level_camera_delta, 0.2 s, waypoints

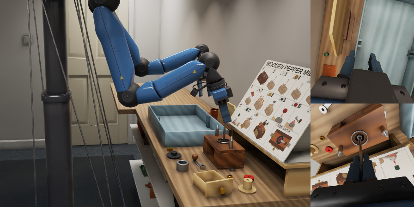R 277 338 1206, 35 94 -2, 8 -1 100, 10. L 258 333 1635, 8 92 -39, -98 0 -19, 36. Base. Camera 505, 1 23 97, 100 -2 0

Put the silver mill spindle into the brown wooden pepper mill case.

R500505500500500500490 L500500500 B500500500
